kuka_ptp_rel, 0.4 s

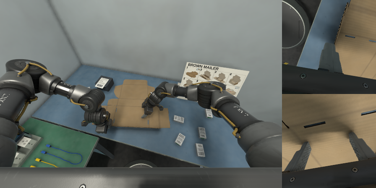R joints 65 11 -103 69 -46 -4 55, 524 -17 18, 1 38 -92, -100 4 0, 79. L joints 82 27 -120 126 -66 -32 94, 371 203 108, 12 0 -99, 99 -3 12, 0. Torso joints 862. Base. Head 0 52. Camera 123 -2 751, 62 0 -79, 0 -100 0

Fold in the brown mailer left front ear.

R: PTP_REL {A1 -0.01, A2 0.18, A3 0.01, A4 -0.06, A5 0.09, A6 0.23, A7 -0.19}
R: GRIP(80.0)
L: PTP_REL {A1 -6.23, A2 9.68, A3 -2.08, A4 0.47, A5 6.94, A6 -13.20, A7 -13.02}
